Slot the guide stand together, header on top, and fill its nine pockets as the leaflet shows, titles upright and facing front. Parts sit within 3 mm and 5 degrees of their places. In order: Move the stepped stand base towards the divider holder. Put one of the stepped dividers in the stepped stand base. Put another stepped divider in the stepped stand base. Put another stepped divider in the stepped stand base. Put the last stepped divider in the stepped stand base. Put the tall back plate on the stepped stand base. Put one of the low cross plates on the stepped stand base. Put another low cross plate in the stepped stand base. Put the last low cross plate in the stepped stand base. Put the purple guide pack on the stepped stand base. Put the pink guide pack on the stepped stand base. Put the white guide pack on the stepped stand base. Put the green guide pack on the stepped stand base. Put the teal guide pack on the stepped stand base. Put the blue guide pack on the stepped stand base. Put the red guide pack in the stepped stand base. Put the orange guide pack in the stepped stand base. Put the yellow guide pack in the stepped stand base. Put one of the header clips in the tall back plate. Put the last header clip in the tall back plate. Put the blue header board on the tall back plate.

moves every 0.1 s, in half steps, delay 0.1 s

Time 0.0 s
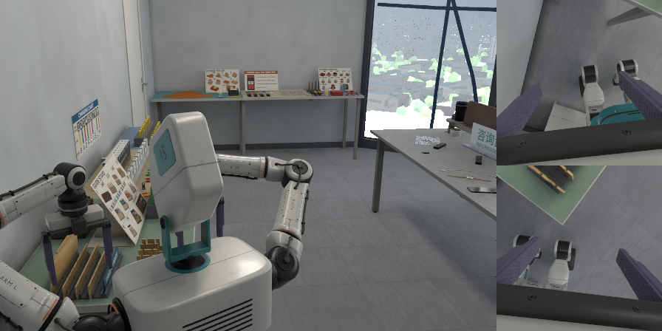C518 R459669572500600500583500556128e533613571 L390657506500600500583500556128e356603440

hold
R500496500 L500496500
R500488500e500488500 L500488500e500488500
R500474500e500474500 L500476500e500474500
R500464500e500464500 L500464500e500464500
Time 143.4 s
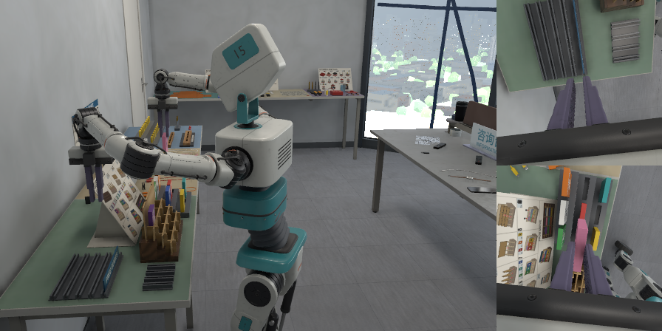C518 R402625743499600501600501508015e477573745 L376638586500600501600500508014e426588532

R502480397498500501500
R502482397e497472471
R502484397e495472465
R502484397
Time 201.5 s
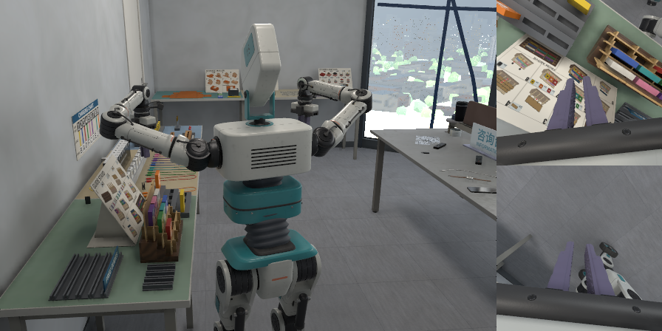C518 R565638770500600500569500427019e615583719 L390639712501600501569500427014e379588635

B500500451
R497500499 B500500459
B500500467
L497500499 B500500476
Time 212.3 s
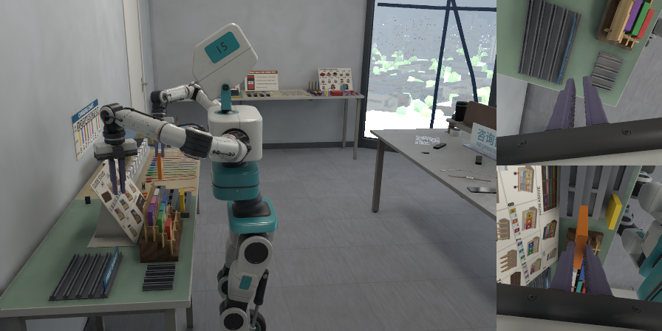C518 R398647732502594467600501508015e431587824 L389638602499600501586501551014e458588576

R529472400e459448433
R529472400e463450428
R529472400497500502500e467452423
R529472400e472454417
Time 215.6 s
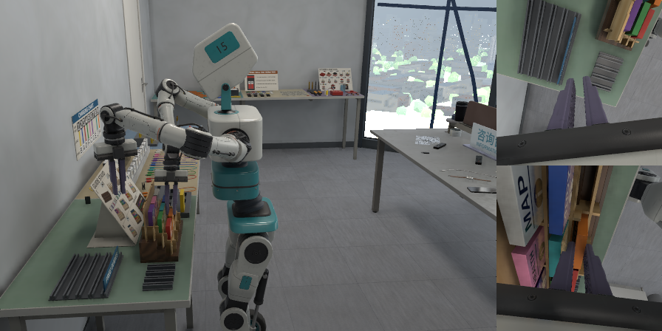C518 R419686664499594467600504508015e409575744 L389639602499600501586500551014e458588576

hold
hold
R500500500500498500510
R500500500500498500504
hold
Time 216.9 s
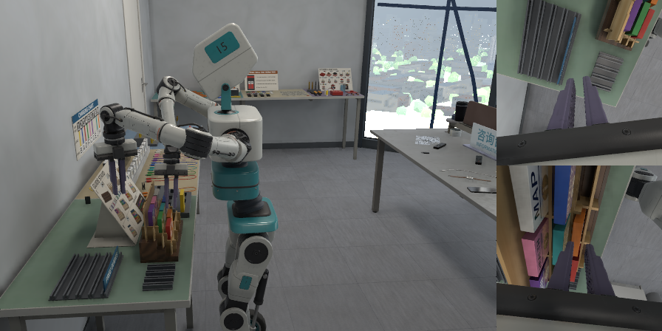C518 R420676665499594467600504509019e409572748 L389639602499600501586500551014e458588576

R504448577512500499500
R503476604513500498506
R503496614516500499500e513482576
R501510615519500499503e515488568
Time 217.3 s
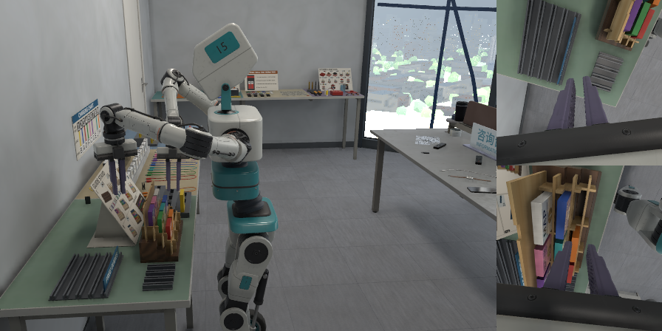C518 R420666683499597474600503509025e411566763 L389639602499600501586500551014e458588576

R501518615519500499500e514494566
R500522616518500498500e515498568
R500522616518502498500
R501526615519502499505
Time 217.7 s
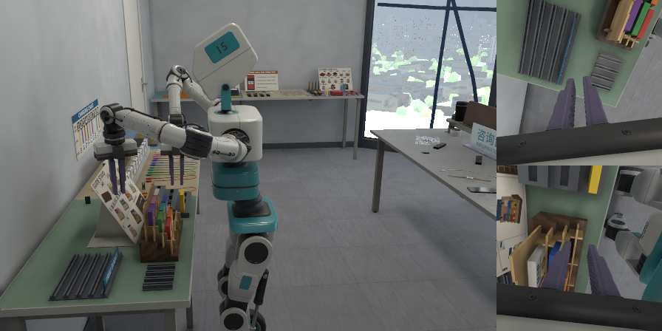C518 R420670708500599486600502509028e415564779 L389638602499600501586500551014e458588576

R502532613519500499500
R501540597516500499500
R501546572512500499500e494528533
R501542543507500500500e483538521
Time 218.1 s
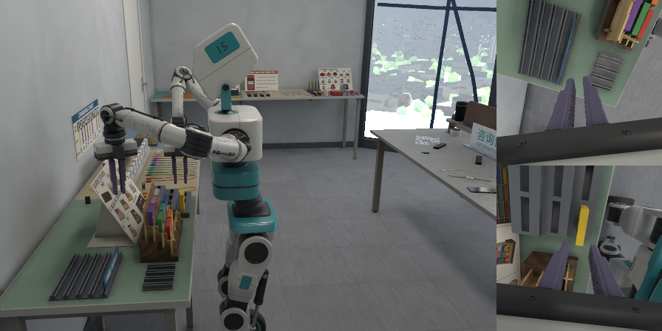C518 R420677730500600497600500508033e418566793 L389638603499600501586500551014e458588576

R501532519e481534508
R501518504e486522500
hold
hold
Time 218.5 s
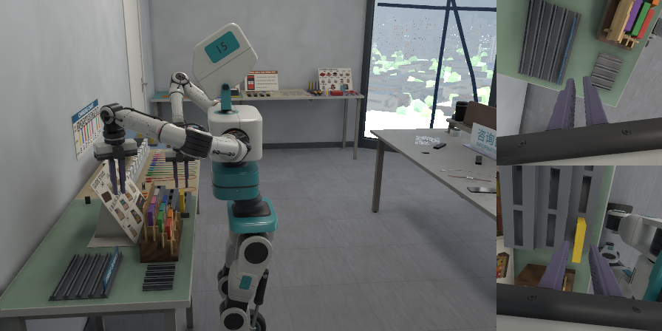C518 R421683734500600500600500508033e414573796 L389638602499600501586500551014e458588576

hold
R497514499e490520500
R497528499e479538502
R498534501502500499500e478538500
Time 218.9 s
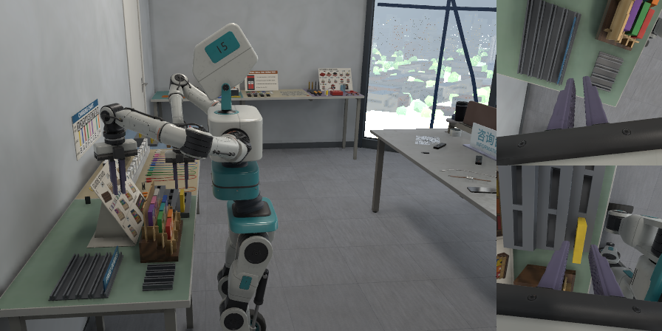C518 R420685734500600500600500509033e413575796 L389639602499600501586500551014e458588576

R498532501e480536499
R500522500e486532505
R500512500e493524507
R500506500e496514505
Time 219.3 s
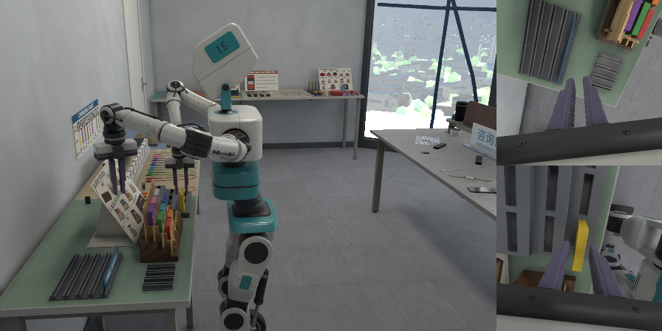C518 R420691734500600501600500509033e409583796 L389639602499600501586501551014e458588576

hold
hold
R500500500500500500467
hold
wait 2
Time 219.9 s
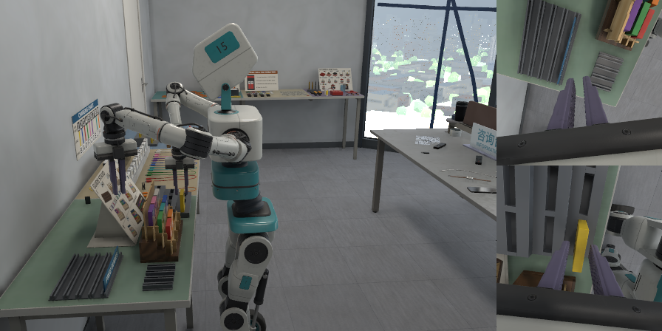C518 R420691734500600500600500509033e409585797 L389639602499600501586500551014e458588576

hold
hold
hold
hold
R500480500
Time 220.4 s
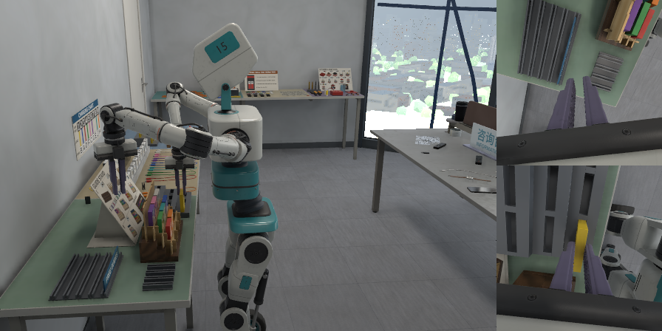C518 R420691734500600500600500509015e409585797 L389639602499600501586500551014e458588576

R500454500
R500426500
R500408500
R499398496e544452521
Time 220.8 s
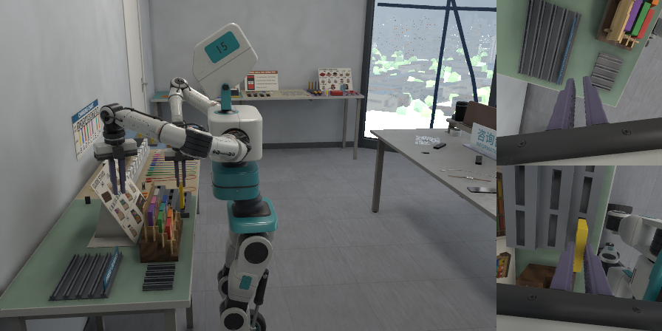C518 R420679734500600500600500509015e413580800 L389639602499600501586500551014e458588576

R499396491e540454512
R498398479e530458499
R497402468e520460484
R496412452e507460461
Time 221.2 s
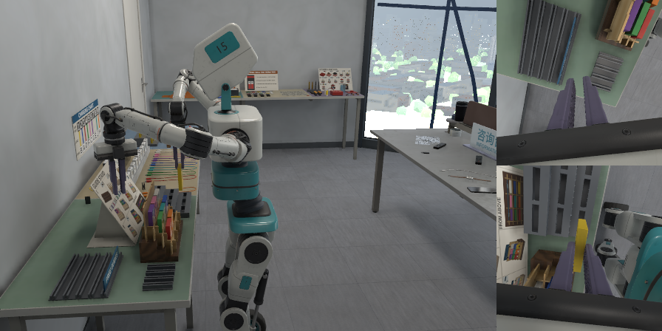C518 R420656731500600500600500509015e421570804 L389639602499600501586500551014e458588576

R494424434
R494442417
R492462406
R492480399e482478403
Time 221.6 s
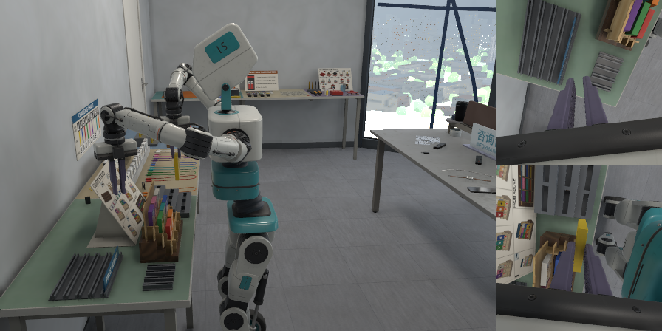C518 R419641715500600501600499509015e421562791 L389638602499600501586501551014e458588576

R490496397e486486401
R492522404
R493550415
R493576437
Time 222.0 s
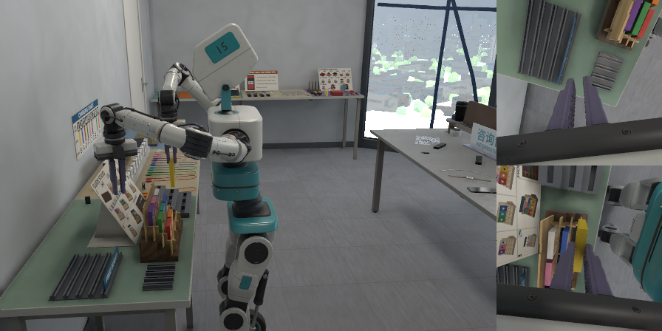C518 R417643694501600501600499509015e417559769 L389639602499600501586501551014e458588576

R495592460
R497592478
R498582489e486524469
R499564496e490516478
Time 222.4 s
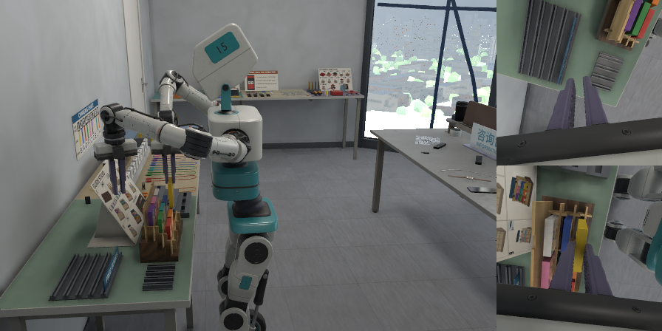C518 R417662685501600501600499509015e412566756 L389638602499600501586501551014e458588576

R500544500
R501526502
R498512501
R500506500
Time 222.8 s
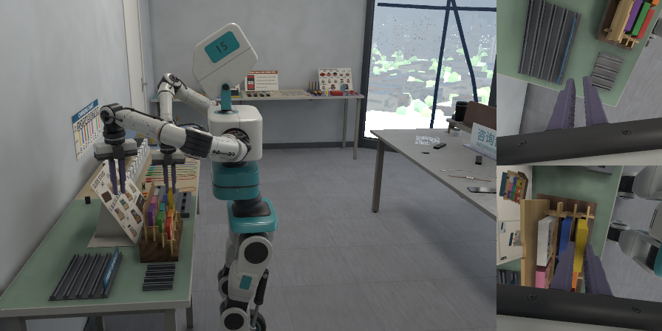C518 R417671685500600500600500509015e410570752 L389639602499600501586500551014e458588576

R500502500
hold
hold
R498504501500502500500
R497512499
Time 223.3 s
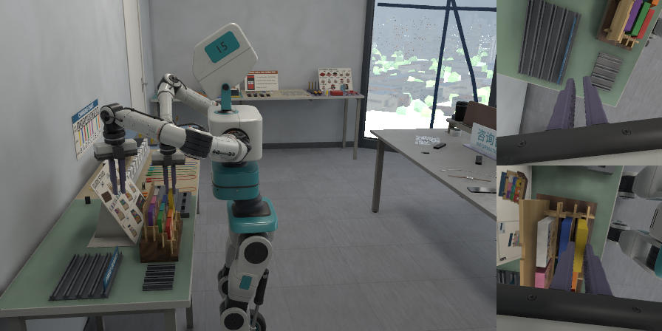C518 R417671685500600500600500508015e410570752 L389639602499600501586500551014e458588576

R502520499501502502500
R504526499499500503500
R503534501
R501540502499500498500
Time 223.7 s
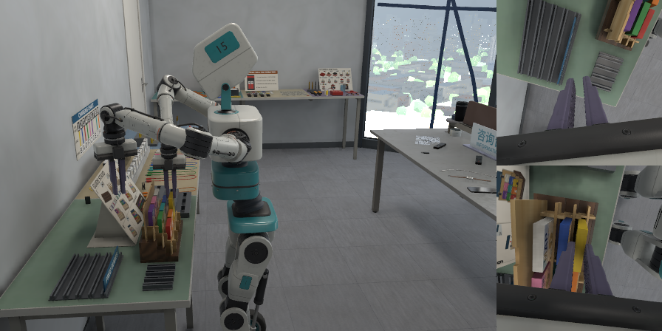C518 R417676685499600500600501508015e409571750 L389639602499600501586500551014e458588576

R500540500
R500534500
R500524500
R500514500
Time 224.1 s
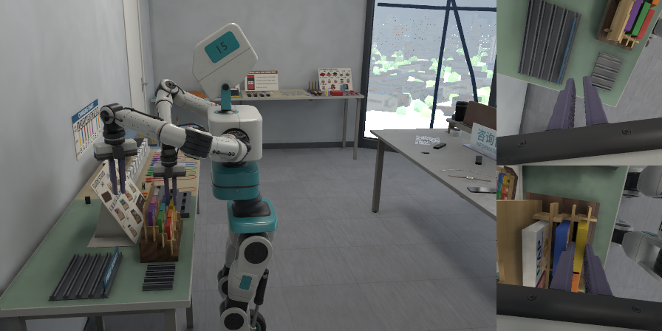C518 R417685685500600500600500508015e407575747 L389639602499600501586500551014e458588576

hold
R500500500
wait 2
R500500500500500500510
R500500500500500500504
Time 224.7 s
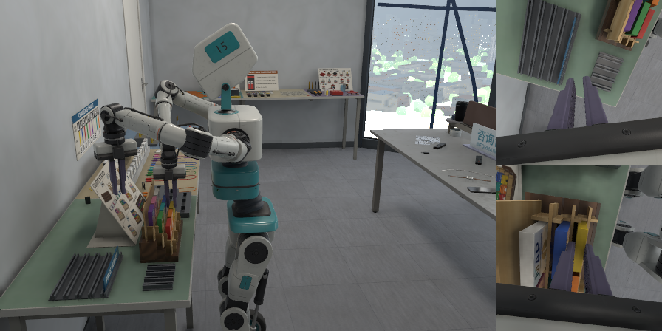C518 R417686685500600500600500508015e407576747 L389639602499600501586500551014e458588576

hold
hold
hold
hold
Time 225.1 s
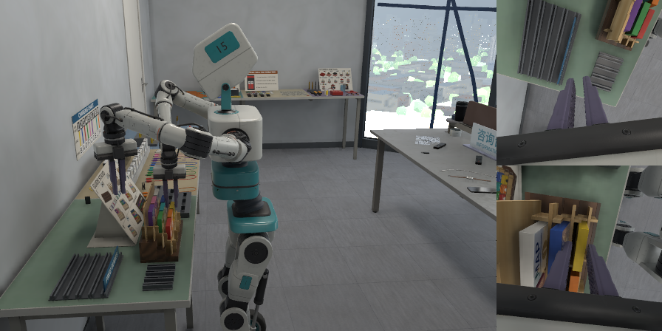C518 R417686685500600500600500508019e407576747 L389639602499600501586500551014e458588576

hold
hold
R500488500
R500468500
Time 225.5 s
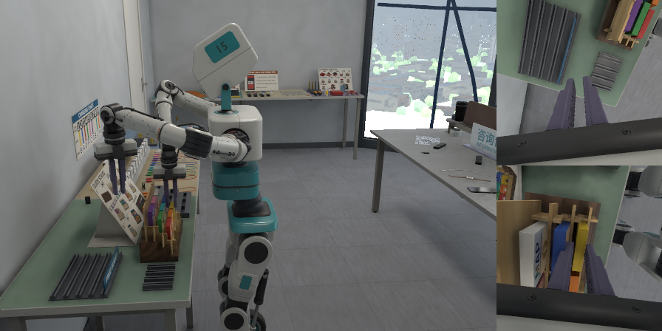C518 R417686685500600500600500508019e407576747 L389639602499600501586500551014e458588576

R500442500
R498416501
R493402505500502500500e522458536
R483400511500506500500e523458545
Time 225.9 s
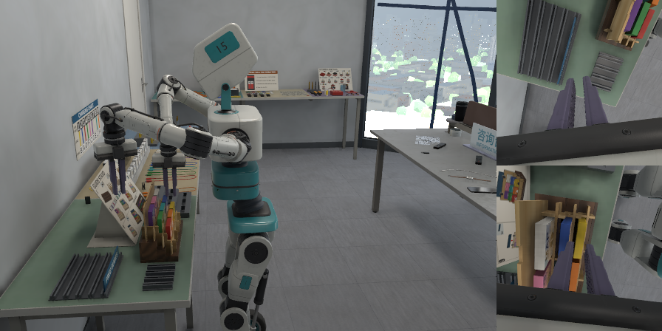C518 R417671685500600500600500507019e409571751 L389639602499600501586500551014e458588576

R473404521497510499500
R460410530494514499500
R446422537490518500503
R436434544488522501500
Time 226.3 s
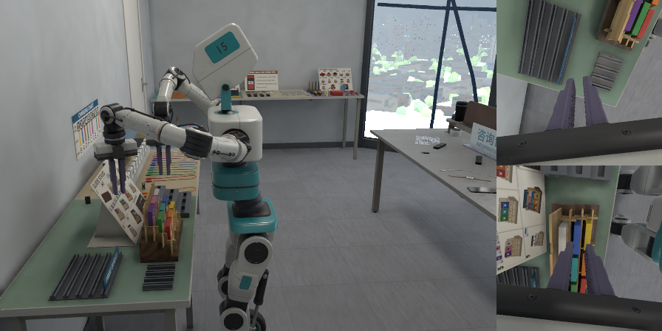C518 R409650690500600496600500499019e413564764 L389638602499600501586500551014e458588576

R427446550488526501504
R422458553488528501500
R419468555488528503500e514506563
R417476559489528505500e515508558
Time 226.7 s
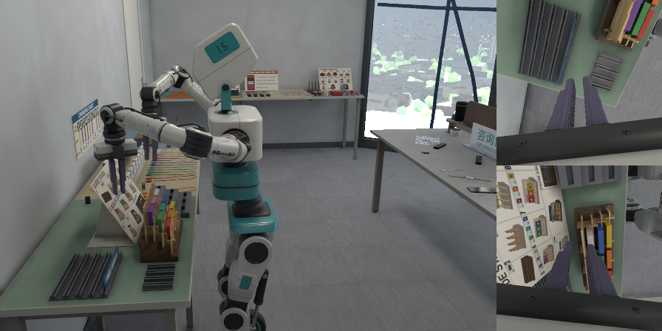C518 R393639701497599486598499479023e415564781 L389639602499600501586500551014e458588576

R414480559489528505500e511514555
R413484560487528506500e509516549
R413486560487530506503
R414486559487530506500
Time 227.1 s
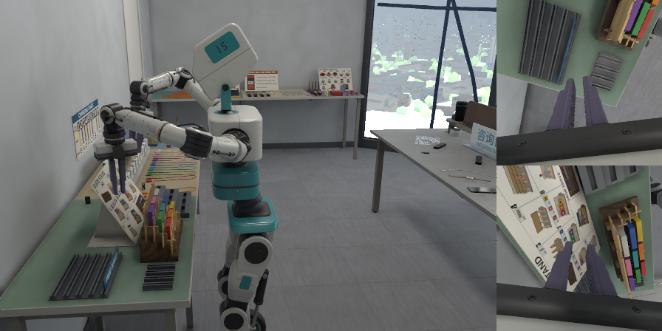C518 R374634714490597478591500458023e418567794 L389638602499600501586500551014e458588576

R413486560488530508504
R411486561490530510500
R412486563491530511504
R412484563491528511500e506508515
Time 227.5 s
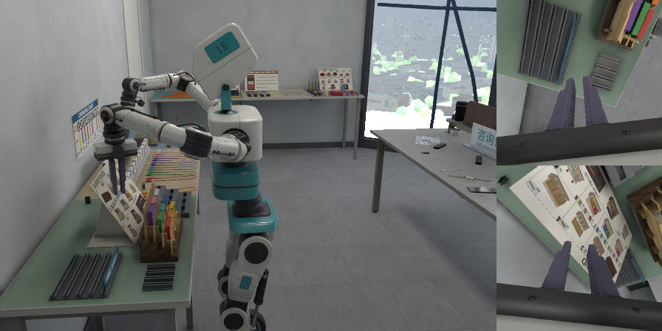C518 R354631728479594472579499438028e419571801 L389639602499600501586500551014e458588576

R412484563491528511500
R411484561491530511500
R412492563491530511500
R410500564492530513500
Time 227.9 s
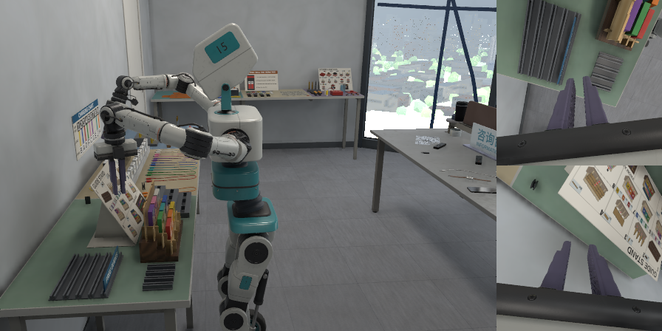C518 R334628741466590471563499423028e419574804 L389639602499600501586501551014e458588576

R412516563493530515504
R417532559495528513500
R426552555493524512500
R435570547495520511500e486528500
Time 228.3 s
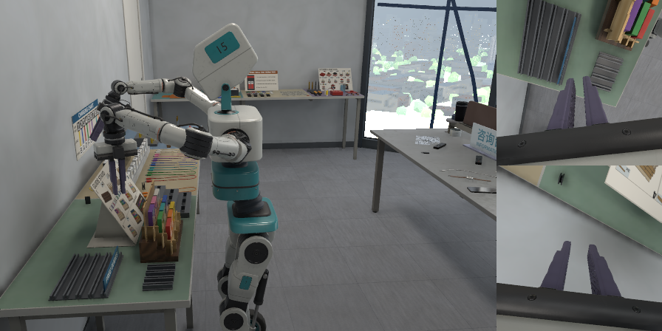C518 R316633755452584475545500411029e416579804 L389638602499600501586501551014e458588576

R447582539497518509500e484530499
R457588529498514508500
R468598524500512507500
R475602520499510506500e483556504
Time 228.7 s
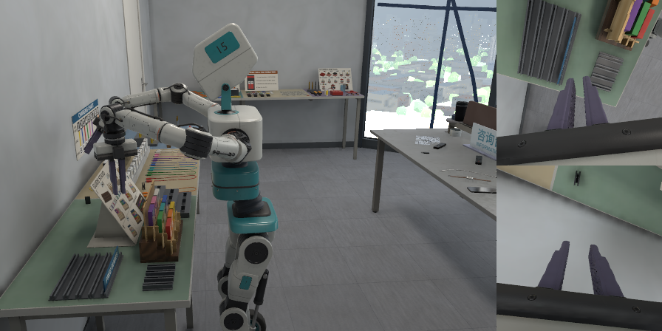C518 R304651763445581480534500406032e412587804 L389639602499600501586501551014e458588576

R482602512498506504500
R485602510499504503500
R489600505499504503500
R493600505
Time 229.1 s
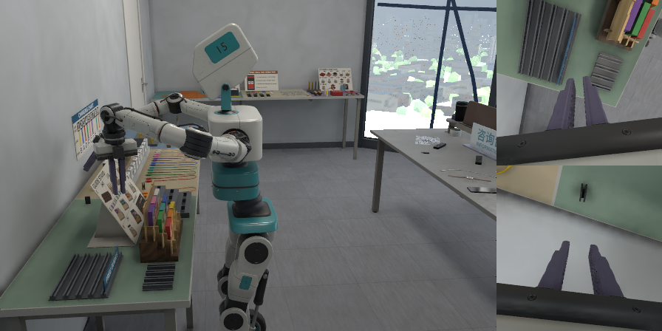C518 R300674766442580482529500404032e408599803 L389638602499600501586501551014e458588576

R495590503501502502500
R498572501
R500550500
R500532500
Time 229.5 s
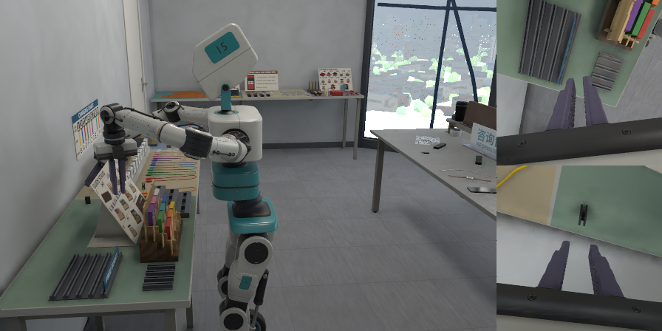C518 R300692766441579483528500404032e405609800 L389639602499600501586500551014e458588576

R498516501
R500508500
hold
hold
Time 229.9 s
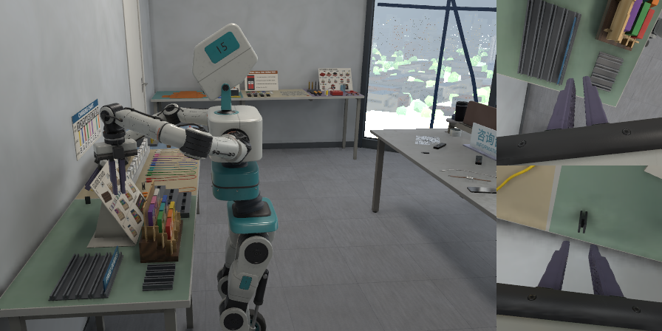C518 R300696766441579483528500404032e404612799 L389639602499600501586500551014e458588576

hold
R499514498
R499532498498498501500
R497548499
R496554501
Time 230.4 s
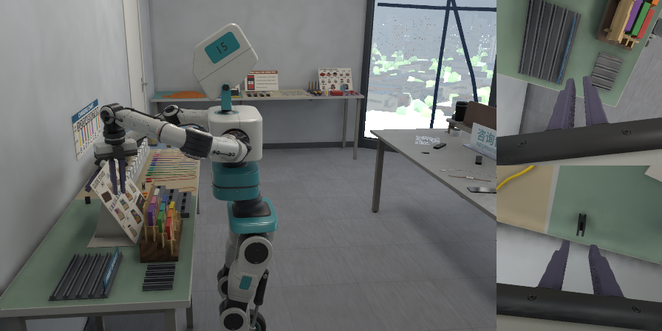C518 R299699766441579482529500404032e404614799 L389639602499600501586500551014e458588576

R499550498
R499540498
R498528501
R500518500
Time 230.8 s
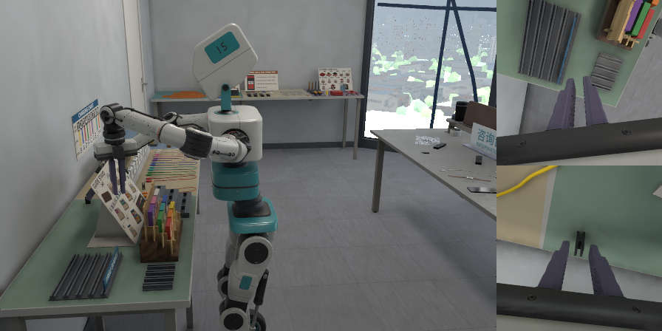C518 R299710766441579482529500404032e403622796 L389639602499600501586500551014e458588576

hold
hold
hold
R500500500500500500467
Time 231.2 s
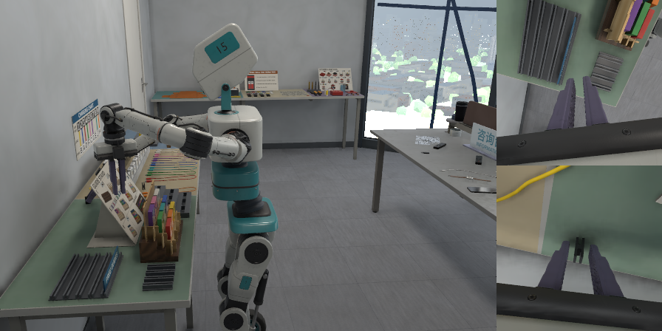C518 R299712766441579482529500404032e403624795 L389639602499600501586500551014e458588576

hold
hold
hold
hold
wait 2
